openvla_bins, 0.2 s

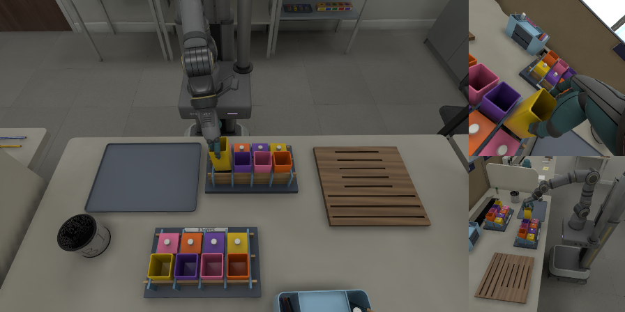R -41 -23 653, 15 55 82, 1 83 -55, 29, tips 12 10 104, 12 66 105, 6 37 53. Base. Camera 694, -1 -55 -83

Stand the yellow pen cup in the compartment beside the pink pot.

126 131 127 128 128 128 43 128 128 128 128 128 128 128 128 128 128 128 128
